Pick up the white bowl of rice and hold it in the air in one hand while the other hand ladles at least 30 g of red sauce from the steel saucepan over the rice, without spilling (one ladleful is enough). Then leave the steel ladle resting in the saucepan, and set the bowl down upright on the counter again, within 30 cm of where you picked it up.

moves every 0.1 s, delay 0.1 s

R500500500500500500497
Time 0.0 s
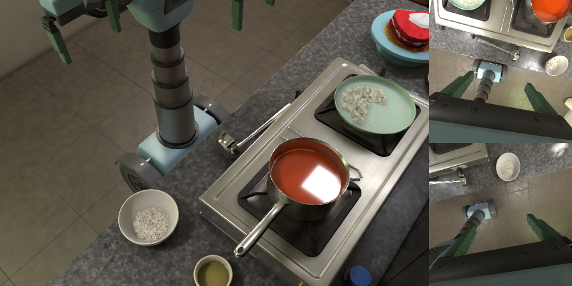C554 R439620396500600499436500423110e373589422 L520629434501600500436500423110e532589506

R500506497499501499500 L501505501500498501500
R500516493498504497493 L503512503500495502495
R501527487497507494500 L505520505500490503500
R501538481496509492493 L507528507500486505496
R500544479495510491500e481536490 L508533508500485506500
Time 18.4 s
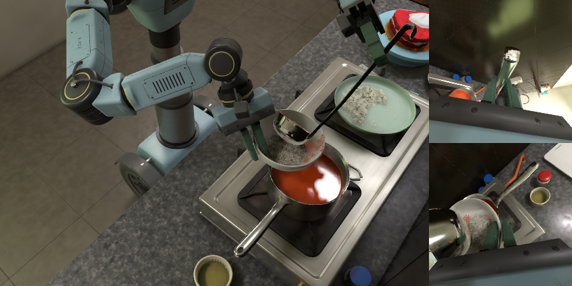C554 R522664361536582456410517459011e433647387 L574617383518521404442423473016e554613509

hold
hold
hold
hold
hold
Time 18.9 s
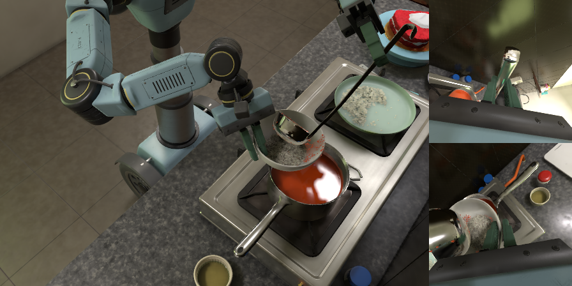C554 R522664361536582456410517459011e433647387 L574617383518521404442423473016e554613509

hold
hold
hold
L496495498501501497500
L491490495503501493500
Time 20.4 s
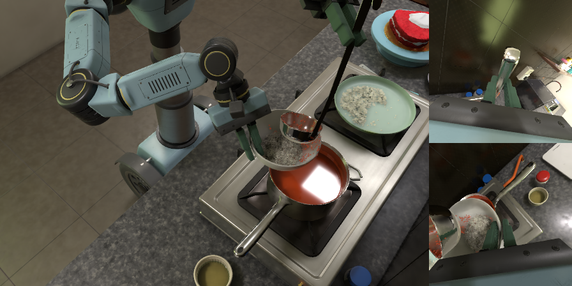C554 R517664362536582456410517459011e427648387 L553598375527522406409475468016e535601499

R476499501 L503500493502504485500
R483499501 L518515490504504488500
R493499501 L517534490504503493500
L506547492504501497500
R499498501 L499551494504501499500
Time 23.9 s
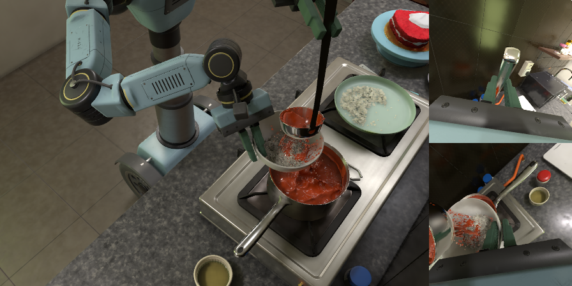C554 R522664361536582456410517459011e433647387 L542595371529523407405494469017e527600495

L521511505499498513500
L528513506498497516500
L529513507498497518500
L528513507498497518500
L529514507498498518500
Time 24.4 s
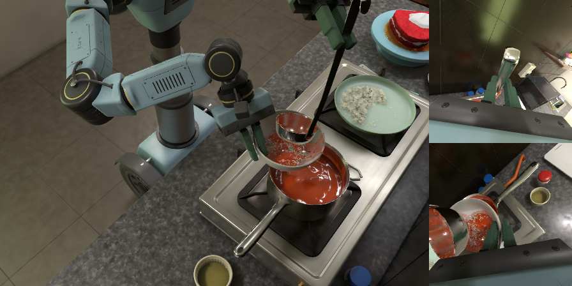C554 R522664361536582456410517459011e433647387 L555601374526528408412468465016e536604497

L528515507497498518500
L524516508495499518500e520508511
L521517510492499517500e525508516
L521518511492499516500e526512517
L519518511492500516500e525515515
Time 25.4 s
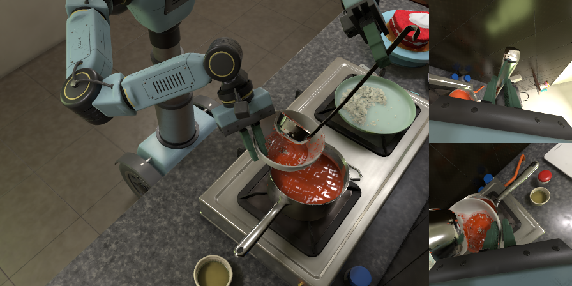C554 R522664361536582456410517459011e433647387 L575617382514521403441423475016e554615508

hold
hold
hold
hold
hold
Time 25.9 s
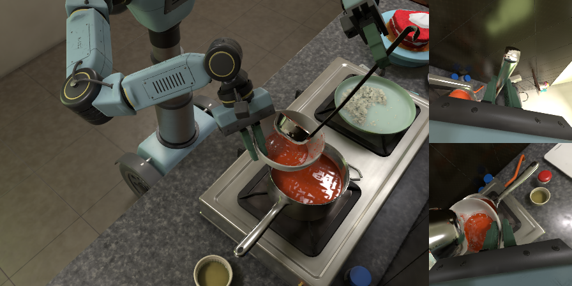C554 R522664361536582456410517459011e433647387 L575617382514521403441423475016e554615508

hold
hold
hold
hold
hold
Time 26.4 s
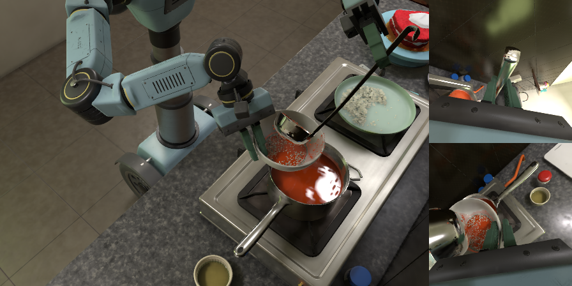C554 R522664361536582456410517459011e433647387 L575617382515521403441423475016e554615508

hold
hold
hold
hold
hold
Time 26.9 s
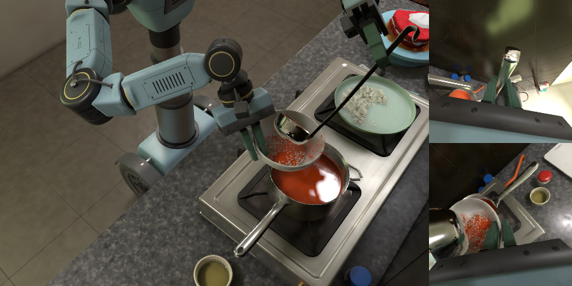C554 R522664361536582456410517459011e433647387 L575617382514521403441423475016e554615508

hold
hold
hold
hold
L495495498501500497500
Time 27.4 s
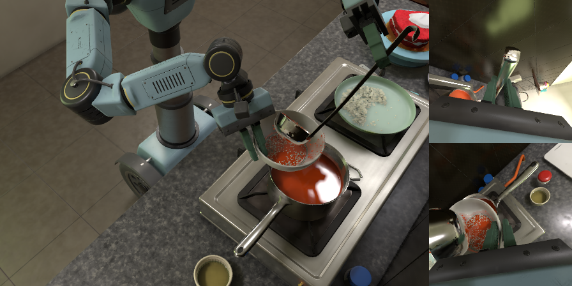C554 R522664361536582456410517459011e433647387 L575617382514521403441423475016e554615508

L490489496503500493500
L485483493506500489500
L482480492507500486500
L480479491507500485500
L479479491506500484500
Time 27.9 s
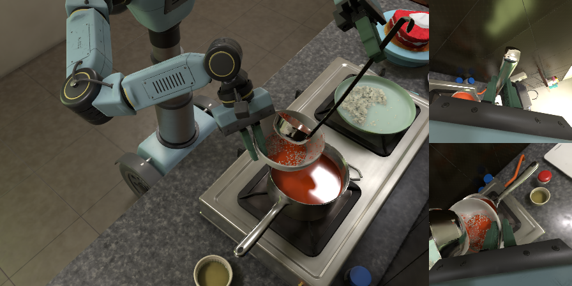C554 R522664361536582456410517459011e433647387 L568609378519527406428439468016e545608502

L478480493503501483500
R499498500 L477483495501502482500
R493498501 L477484497500502482500
R486498502 L477485497500502483500
R477499502 L480485497500503483500
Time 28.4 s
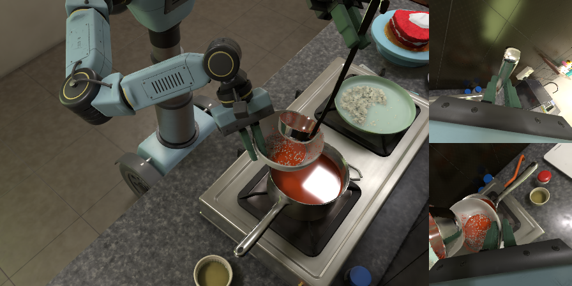C554 R520664361536582456410517459011e430647387 L556600375526524407411469467016e536601499

R473499501 L486488495500504483500
R476499501 L504500493502504485500
R483498501 L518515490504504487500
R493499501 L516534490504503493500
R498499501 L506546492503501498500
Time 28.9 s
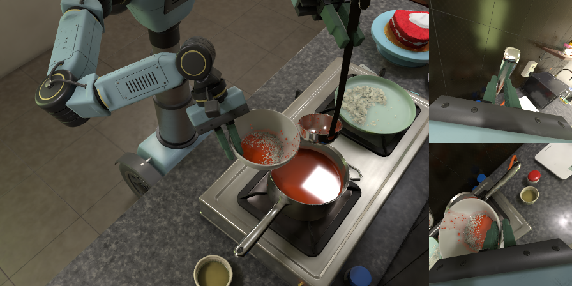C554 R508664362536582456410517459011e419647386 L556601371526522406404496472016e534606495

L499552494504500499500
L498553495505501500500
L498553494504501500500
L499550494504500500500
L498540495504501500500
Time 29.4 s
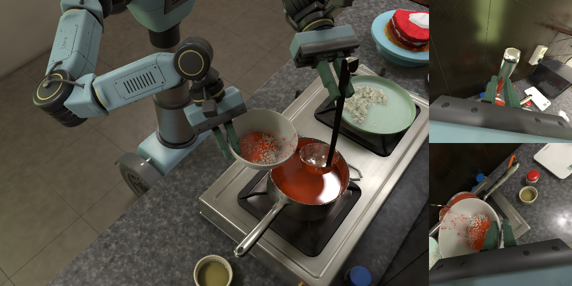C554 R508664362536582456410517459011e419647386 L556630367525528407403500474016e536616492

L499527497
L500514499501500500500
hold
hold
L499499501500500499500
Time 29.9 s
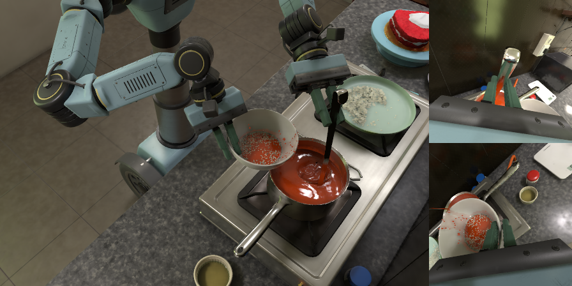C554 R508664362536582456410517459011e419647386 L556640365525531408403500474017e535620490

hold
hold
hold
hold
hold
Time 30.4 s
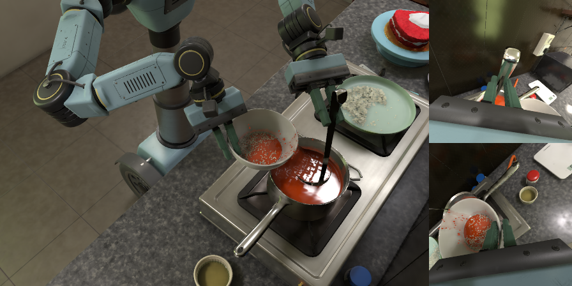C554 R508664362536582456410517459011e419647386 L556640366525531408403501474017e535620490

hold
L500489500
L501468502499500500500
L502413511493499501500
R504498501 L500367520488497501500
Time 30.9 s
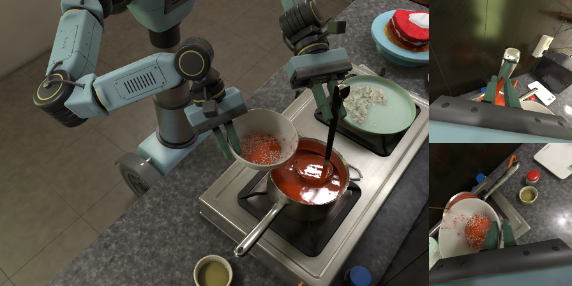C554 R508664362536582456410517459011e419647386 L556630366525530408403500474017e535613493

R523497500 L478388518491497503500
R541498499 L458442506497498505500
R535500498 L463489496500498502500
R517500499 L479515495501498498500
R504497501 L496517500501498501500
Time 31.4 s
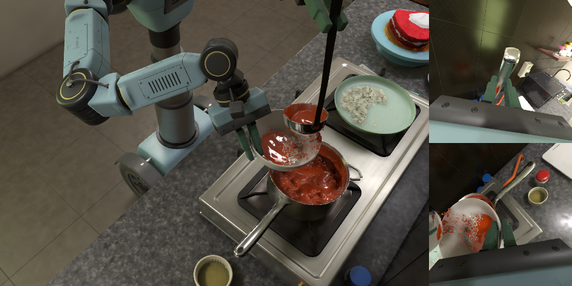C554 R521664361535583456410517459011e433647387 L543592371529522407405494469017e526599495

L509511504500499507500
L521511505499498513500
L528513506499497517500
L529513506498497518500
L529513507498497518500
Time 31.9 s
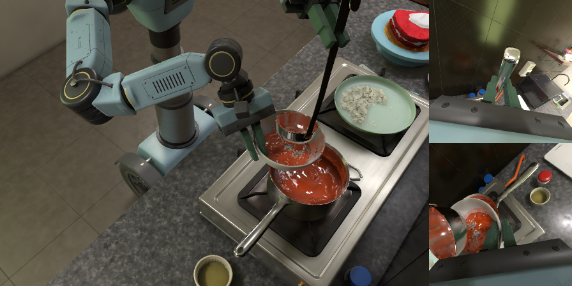C554 R522664361536582456410517459011e433647387 L552600373527527408410474466016e534603497

L528514507498497518500
L527515507497498518500
L524516508494499517500
L522518510492500517500e526509516
L521519511492500517500
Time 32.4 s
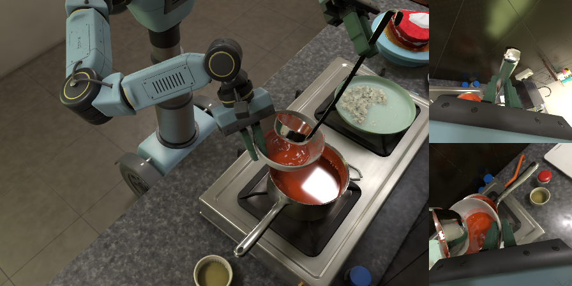C554 R522664361536582456410517459011e433647387 L566608377521528406425443467016e545609502

L519517511493500516500
L515514509494500513500
L511510506495500509500
L505505503497500505500
hold
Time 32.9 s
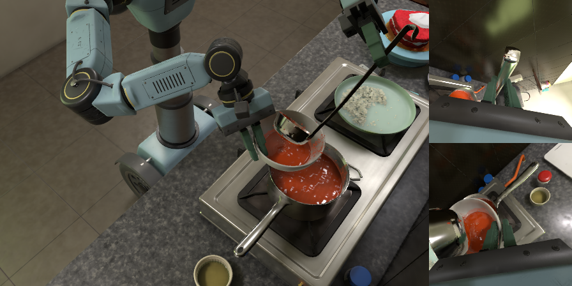C554 R522664361536582456410517459011e433647387 L575617382515521403441423475016e554614508

hold
hold
hold
hold
hold
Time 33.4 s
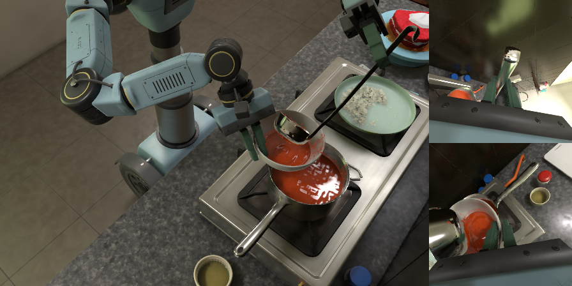C554 R522664361536582456410517459011e433647387 L575617382515521403441423475016e554614508

hold
hold
hold
hold
hold
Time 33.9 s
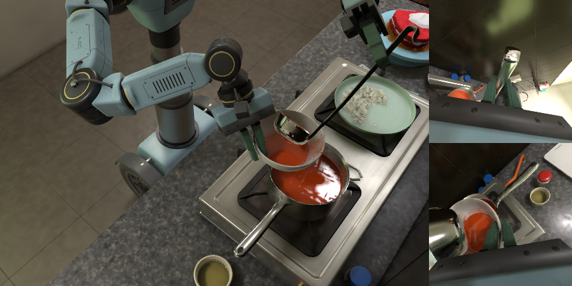C554 R522664361536582456410517459011e433647387 L575617382515521403441423475016e554614508

hold
hold
hold
hold
hold
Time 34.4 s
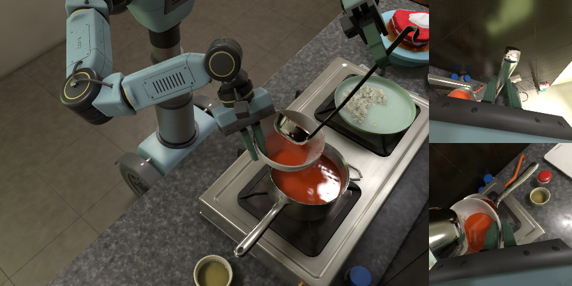C554 R522664361536582456410517459011e433647387 L575617382515521403441423475016e554614508

hold
hold
hold
hold
hold
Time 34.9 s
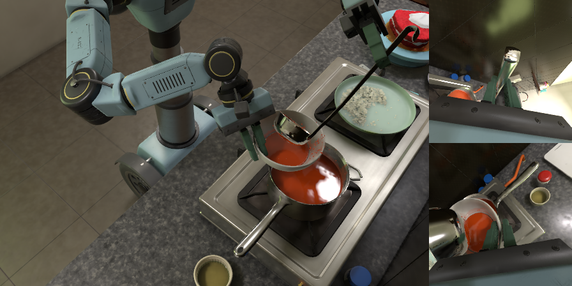C554 R522664361536582456410517459011e433647387 L575617382515521403441423475016e554614508

hold
hold
hold
L504498501
R499498501 L509496501500499501500
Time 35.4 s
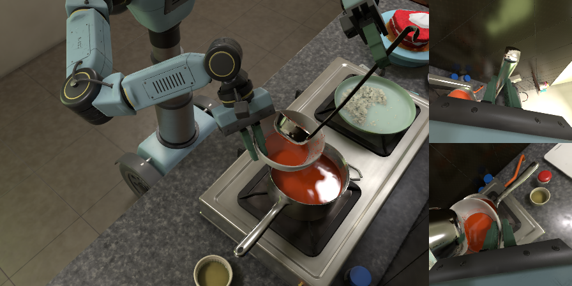C554 R522664361536582456410517459011e433647387 L575616382515521403441423475016e554615508

R496498501 L511493501
R493499501 L510490501499498500500
R488499501 L508489501499496501500
R483498501 L507490500499495501500
R477498501 L506494501500495501500
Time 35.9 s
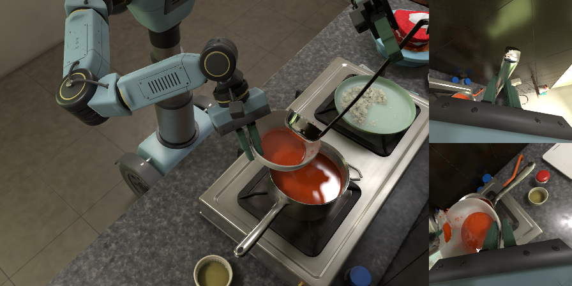C554 R518664361536582456410517459011e428647387 L580612382519520404443422472016e552614506

R472498502 L505500503500494502500
R468499500 L504507505499494503500
R465499499501501499500 L503513505499494503500
R464498497501502499500 L502522503499495503500
R464498497 L500532501499495504500
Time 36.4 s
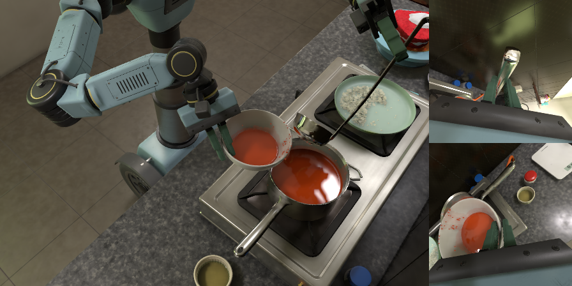C554 R501664361536582456410517460011e410647386 L583616384529520406449420467016e551609508

R466499497500502499500 L498541500499497505500
R469499497 L499545499499498505500
R472499498 L500549497498500505500
R475498498501501499500 L500550495498501505500
R479498498 L501550494498501505500
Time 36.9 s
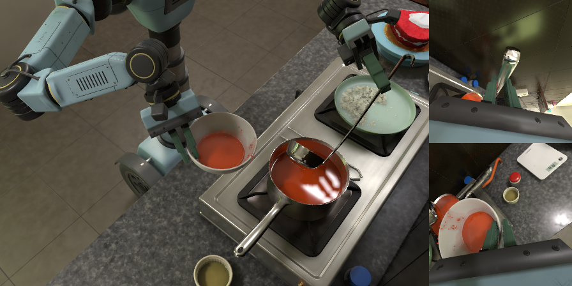C554 R485664359535582455409517461011e396645389 L582637383531521407456417467016e556622508

R483498498500501499500 L501546493498501505500
R487499499 L500540494499502505500
R491499500 L499532495499502505500
L499523497499501503500
R499498501 L499519498499500503500
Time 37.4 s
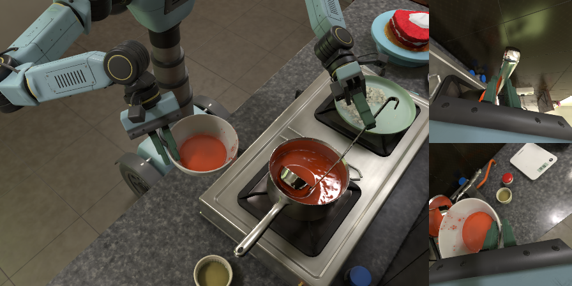C554 R476664358534582455409517463011e387643392 L583662379526521406463412470017e555643504

L499513499
L498509499
L499504500500501501500
hold
L500500500500500500500
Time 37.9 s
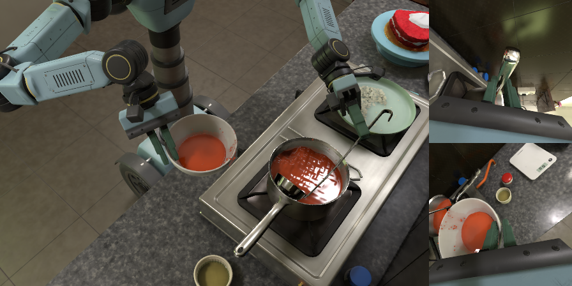C554 R476664358534582455409517463011e387642392 L582668378525521406465411471017e554646503

hold
hold
L500500501500500499510
hold
L500500500500500500500
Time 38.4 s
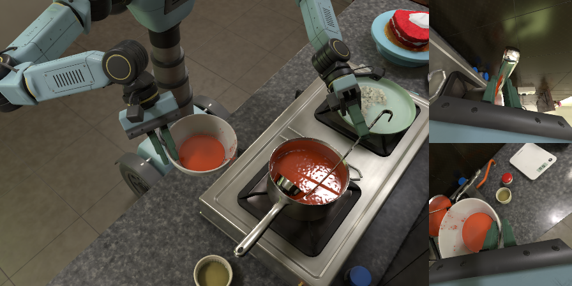C554 R476664358534582455409517463011e387642392 L582668378525521406465411471027e554646503

hold
L500499500500500500514
hold
hold
hold
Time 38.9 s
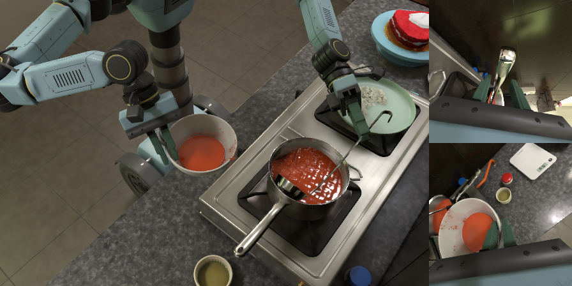C554 R476664358534582455409517463011e387642392 L582668378525521406465411471041e554646503

R499499500 L500500500500500500505
R493502499500501499500
R484506498500502499500 L499499502500500500504
R473510496500503499500 L497497508
R465515494501504499500 L496495515500500500506e516507519
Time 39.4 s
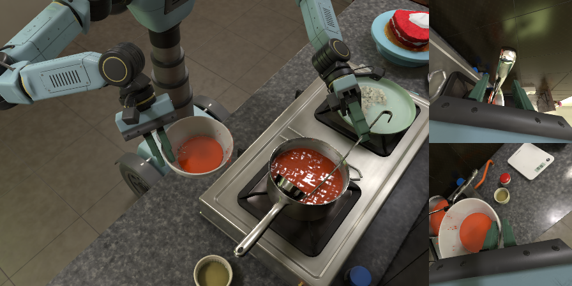C554 R471666357533582454408517464011e380641396 L582667379525521406465411471050e555647505

R463521492501504499500 L494492524
R464527491500505499500 L493488530
R468532491500505499500 L493481531
R472536491500504499500 L493478528
R476539490501503499500 L494481521
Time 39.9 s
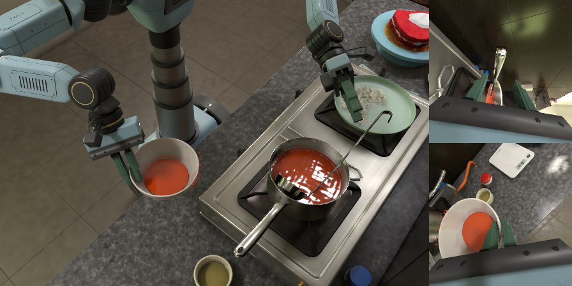C554 R452681352530582451406518472011e365634406 L578660393525521406465411471056e567647521

R480541491501503500500 L496486514
R484538493500503500500 L498493507
R488535496500502499500
R492533498
R494533499500501499500
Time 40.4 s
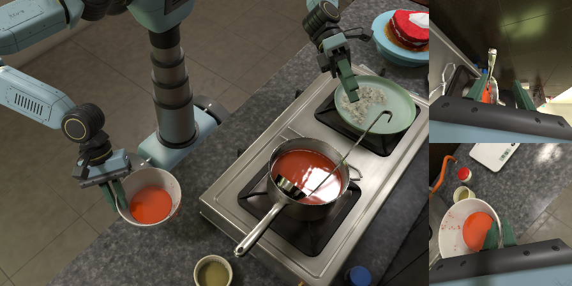C554 R443703348527582450404517477011e365634406 L577656398525521406465411471056e569645525

R495532499
R496530500500501499500
R497524501
R498516501
R500511500
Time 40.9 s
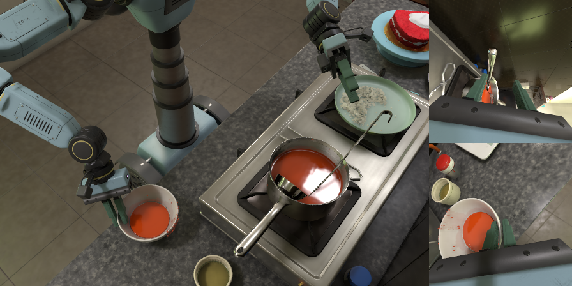C554 R441720347526582450404517479011e368638404 L577656398525521406465411471056e569645525

R500510501
R500505501
hold
hold
hold
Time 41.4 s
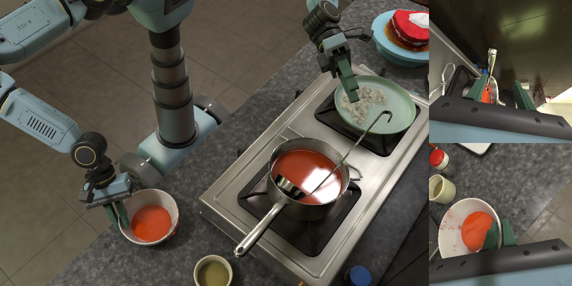C554 R441723347526582449404518479011e369639403 L577656398525521406465411471056e569645525

hold
hold
hold
R500501500501500501513
hold
